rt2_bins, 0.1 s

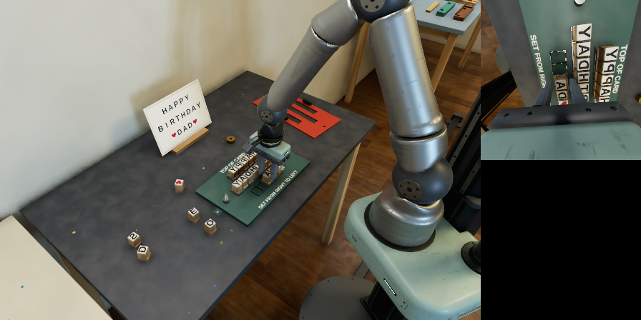R 250 -311 44, 1 0 -100, 48 -88 0, 34. Base. Camera 594 367 786, -26 -69 -68, -93 36 0

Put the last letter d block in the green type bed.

0 139 131 138 128 128 108 176 128 128 128
